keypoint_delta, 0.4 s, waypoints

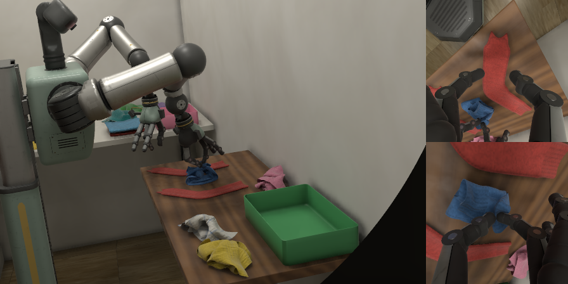R -99 621 1934, 26 96 14, 74 -29 61, 0, tips 0 -11 143, 23 78 145, 0 7 144, -23 78 145. L -267 578 2065, 0 100 -1, 48 0 88, 36, tips 0 28 145, 23 -102 129, 0 -26 147, -23 -103 129. Base. Camera 686, -3 27 96, 100 9 0

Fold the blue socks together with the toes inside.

R477515489508497505506496506t500505499i500500500m500493497r500500500 L500500500498500496502500504t500500500i500500500m500500500r500500501 B500500500
